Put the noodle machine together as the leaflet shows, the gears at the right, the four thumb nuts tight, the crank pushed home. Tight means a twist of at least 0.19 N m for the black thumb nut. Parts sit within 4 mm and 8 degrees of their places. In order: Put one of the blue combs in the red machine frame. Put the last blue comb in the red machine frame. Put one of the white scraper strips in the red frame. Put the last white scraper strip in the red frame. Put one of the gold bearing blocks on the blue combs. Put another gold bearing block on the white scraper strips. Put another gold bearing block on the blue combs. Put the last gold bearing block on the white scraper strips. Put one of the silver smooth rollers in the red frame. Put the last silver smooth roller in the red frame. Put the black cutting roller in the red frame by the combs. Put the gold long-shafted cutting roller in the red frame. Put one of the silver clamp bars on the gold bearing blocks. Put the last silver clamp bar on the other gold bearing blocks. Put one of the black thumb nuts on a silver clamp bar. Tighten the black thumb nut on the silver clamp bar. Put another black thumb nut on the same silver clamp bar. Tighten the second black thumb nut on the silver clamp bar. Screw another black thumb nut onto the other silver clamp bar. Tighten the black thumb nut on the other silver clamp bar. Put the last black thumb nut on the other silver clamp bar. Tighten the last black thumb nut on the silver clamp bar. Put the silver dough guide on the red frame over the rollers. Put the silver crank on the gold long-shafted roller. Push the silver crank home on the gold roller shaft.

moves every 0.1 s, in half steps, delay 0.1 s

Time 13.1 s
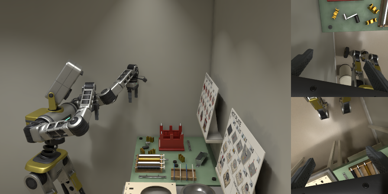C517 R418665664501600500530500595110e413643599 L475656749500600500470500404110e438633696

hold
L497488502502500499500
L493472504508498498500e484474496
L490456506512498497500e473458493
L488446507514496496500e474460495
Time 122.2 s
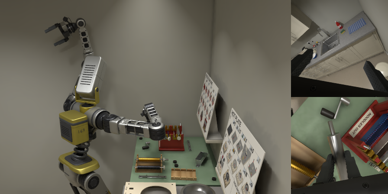C517 R514702707521594525558467574023e513660621 L345547733411542480521575563110e401596750

R570458581523562472500
R577476584519562470500
R580490585516564469500e521492620
R578506579511562468500e512496624
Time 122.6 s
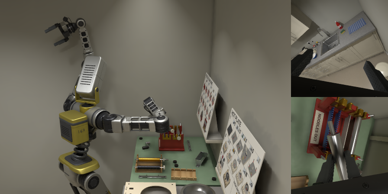C517 R531695726551583523576444534023e519658640 L345547733411542480521575563110e401596750

R575518569506556468500
R562530552502546473500
R544536534501534478500
R524530516500518488500
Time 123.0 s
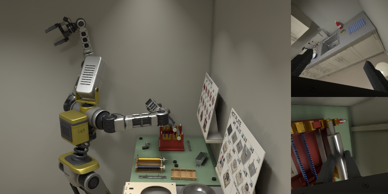C517 R546699739573569502569427501023e520659666 L345547733411542480521575563110e401596750

R510520505500508496500
R503510501499502498500
hold
R499500498
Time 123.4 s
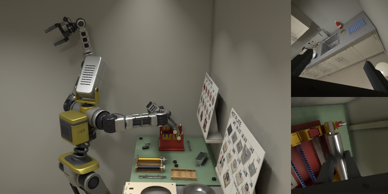C517 R548703741575566497566425497023e519661671 L345547733411542480521575563110e401596750

hold
hold
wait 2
R500502500
R500506500
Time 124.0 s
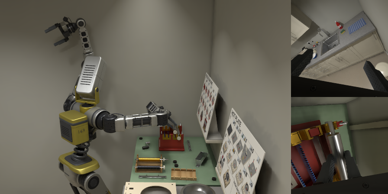C517 R548703741575566497566425497023e520662671 L345547733411542480521575563110e401596750

R498508501
R498508501
R500510500
R500510500
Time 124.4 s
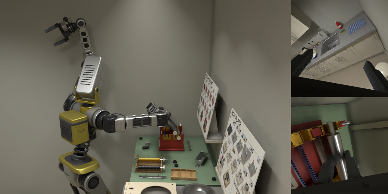C517 R548705741575566497566425497023e519662672 L345547733411542480521575563110e401596750

R500510500
R497510499
R497510499
R500508500
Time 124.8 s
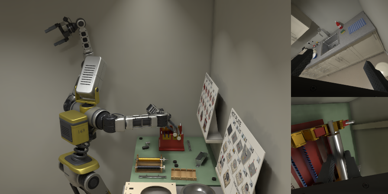C517 R548708741575566497566425497023e519664672 L345547733411542480521575563110e401596750

R500508500
R500510500
R500510500
R500510500
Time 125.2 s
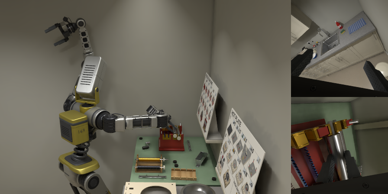C517 R548710741575566498566425497023e519665672 L345547733411542480521575563110e401596750

R499510498
R499510498
R500508500
R500508500
